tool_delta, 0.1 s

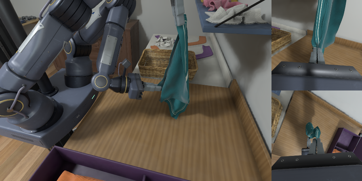R 121 110 452, 25 96 -14, 24 -20 -95, 2. L 74 361 464, 96 25 14, 14 0 -99, 2. Base. Camera 515, -3 62 78, 100 4 0

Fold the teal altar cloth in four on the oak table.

R498500499500500498498 L502494496494497502498 B500500500
